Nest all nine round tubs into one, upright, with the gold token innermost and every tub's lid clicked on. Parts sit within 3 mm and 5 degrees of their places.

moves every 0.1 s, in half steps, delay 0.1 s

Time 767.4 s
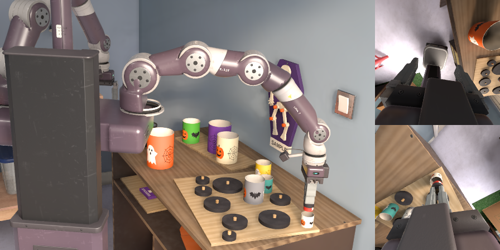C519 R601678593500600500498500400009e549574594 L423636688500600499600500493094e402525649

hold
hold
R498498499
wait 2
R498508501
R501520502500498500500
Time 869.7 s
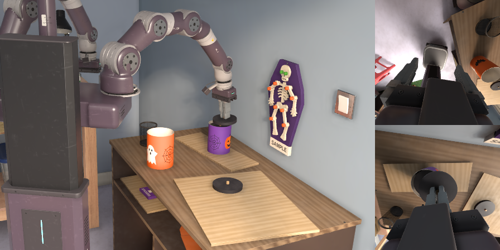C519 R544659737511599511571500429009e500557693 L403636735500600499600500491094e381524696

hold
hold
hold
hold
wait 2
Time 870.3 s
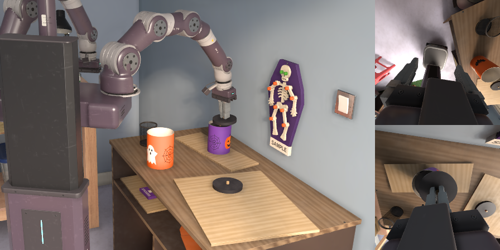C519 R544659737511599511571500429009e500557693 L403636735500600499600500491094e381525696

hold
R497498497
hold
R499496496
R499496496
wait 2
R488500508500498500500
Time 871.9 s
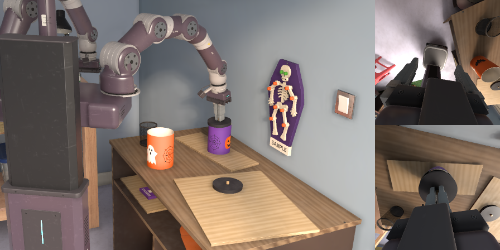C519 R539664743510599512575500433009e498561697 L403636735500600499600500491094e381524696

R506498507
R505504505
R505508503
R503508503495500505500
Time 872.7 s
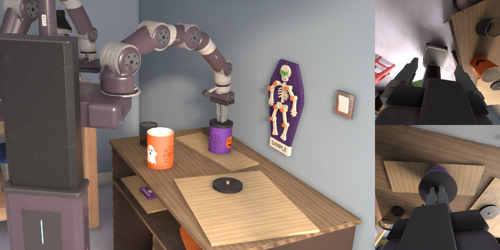C519 R541666746504600505575500433009e500570699 L403636735500600499600500491094e381525696

hold
R498498499
R498510499
R498522499
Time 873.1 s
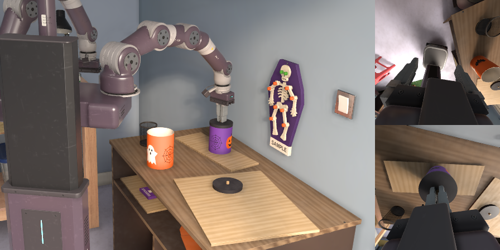C519 R541666746504600506575500433009e500570699 L403636735500600499600500491094e381524696

R497526497
R495534495
R497534497
hold
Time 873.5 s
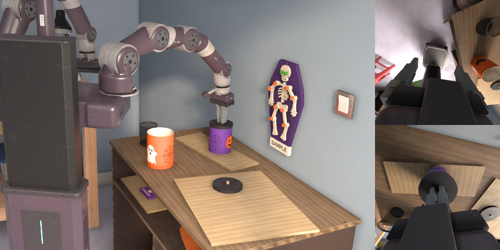C519 R541667746505600506575500433010e500572700 L402636734500600499600500491094e382525697

R497520497
R496504495
R492476494
R487446491
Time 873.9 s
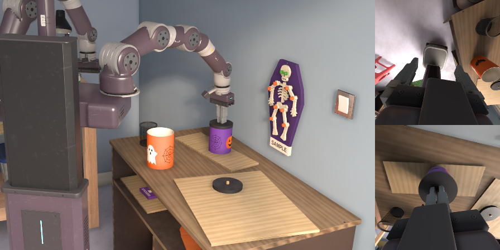C519 R541667746505600506575500433009e500572700 L403636735500600499600500491094e382525697

R470416481500498500500
R447408467500496500500
R430414459500494500500
R421426456498494501500
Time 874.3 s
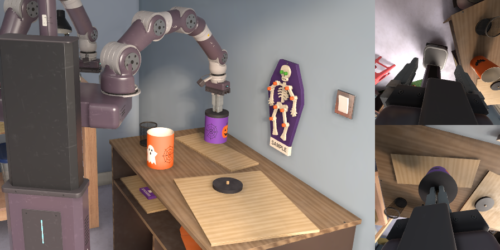C519 R534652741505600506576500435009e496555696 L403636735500600499600500491094e381524696

R418438452498492501500
R416444451499490502500
R413448450499490502500
R411450448498490501500
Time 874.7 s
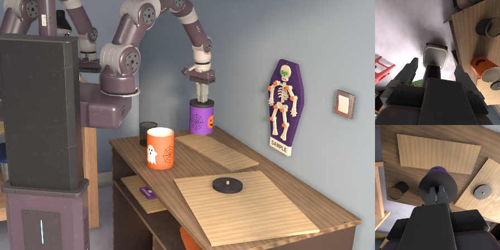C519 R517640732505600506580500439009e485536689 L403636735500600499600500491094e381525696

R408454447498488501500
R408456447499488502500
R408462445499486502500
R408468447500484500500
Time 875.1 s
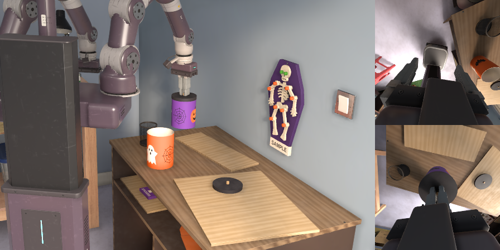C519 R499631721504600507584500446009e473523679 L403636735500600499600500491094e381525696

R413480448498482501500
R423494455499484502500
R446510469499488502500
R470520483
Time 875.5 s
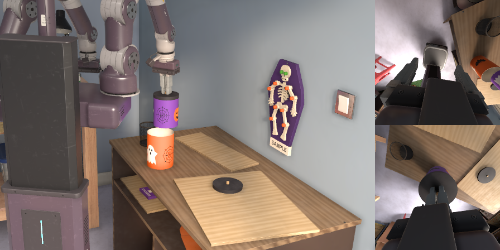C519 R482629711503600507590500456009e463516670 L403636735500600499600500491094e382525697

R490514493
hold
hold
R497496497
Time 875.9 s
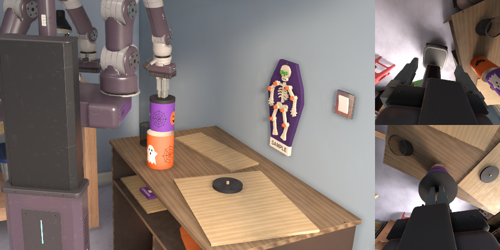C519 R480631710503600506591500458009e462517671 L403636735500600499600500491094e382525697

hold
hold
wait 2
R493504491
R490516486500498500500
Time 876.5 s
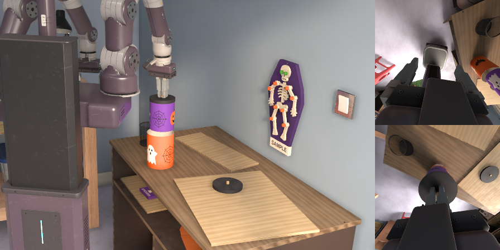C519 R480631710503600506591500458009e462517671 L403636735500600499600500491094e382525697

R493534490
R496552495
R498562499
R497568497
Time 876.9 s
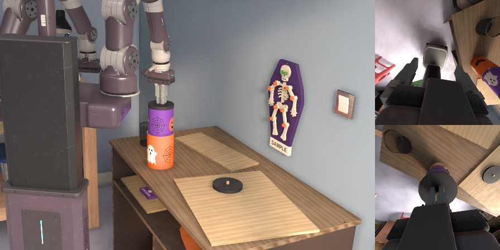C519 R479639709503600506591500459009e464520675 L403636735500600499600500491094e381525697

R497570497
R499568496
R499564498
R498556499
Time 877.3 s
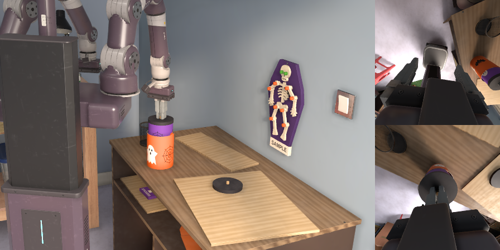C519 R479654709502600506591500459009e468531685 L403636735500600499600500491094e381525696

R497544497
R497532497e502532506 Le501502504
R499526496e500530500 Le501500504
R499524498e501524504
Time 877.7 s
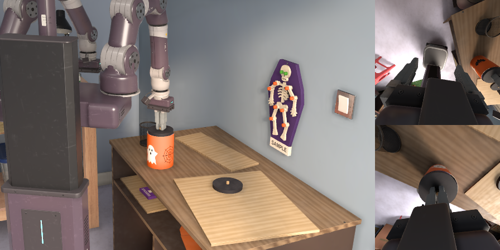C519 R479665709503600506591500458010e470540689 L403636735500600499600500491094e382525697

Re501512502
R498500499
hold
hold
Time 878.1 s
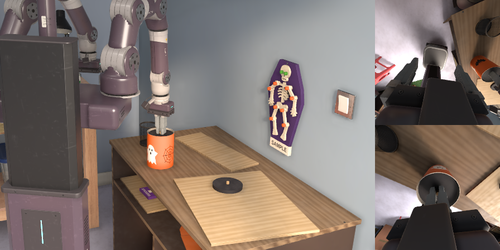C519 R479668709503600506591500458009e471543690 L403636735500600499600500491094e381525696

R498498499502500499515
R499498498
R499496498500500500500
hold
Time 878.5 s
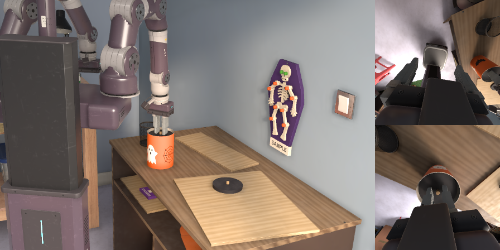C519 R479668709503600507591500459024e470543689 L403636735500600499600500491094e381525696

hold
hold
hold
R498486499
R499470498
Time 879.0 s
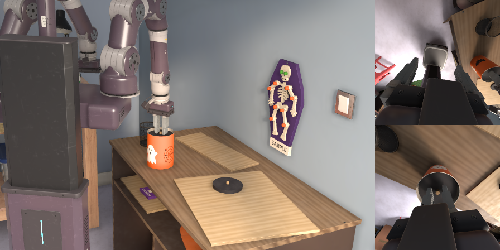C519 R479668709503600506591500458024e470543689 L403636735500600499600500491094e381525696

R512460492500506500500
R531460485500514500500
R558474476498524501500
R582494467498534501500
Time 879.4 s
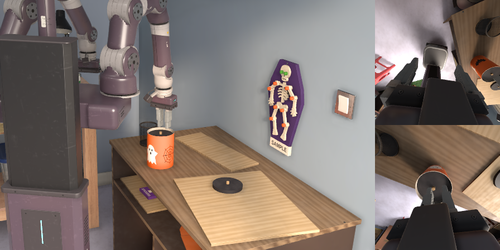C519 R484660707503600507588500452024e471537685 L403636735500600499600500491094e381525696

R593512455496538501500
R596522450498540501500
R594528443498540501500
R590530437498540501500
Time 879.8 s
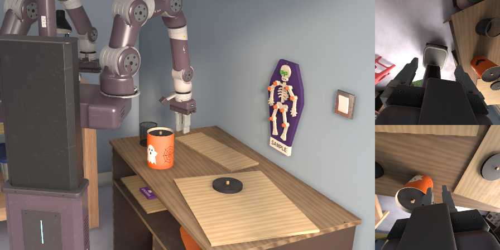C519 R503663698503600504571501430024e483539680 L403636735500600499600500491094e381525696

R588532430496538501500
R585534426496538501500
R580536422498536499500
R577538418498536499500
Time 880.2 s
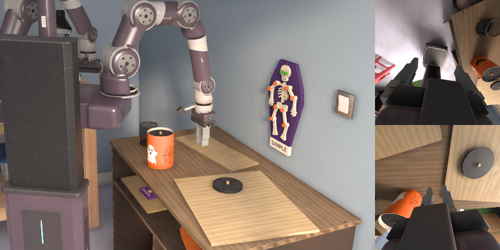C519 R522670684501600502550501413024e498547672 L403636735500600499600500491094e381525696

R570538416498534501500
R565540413498534501500
R557546415498530501500
R548550420498526501500
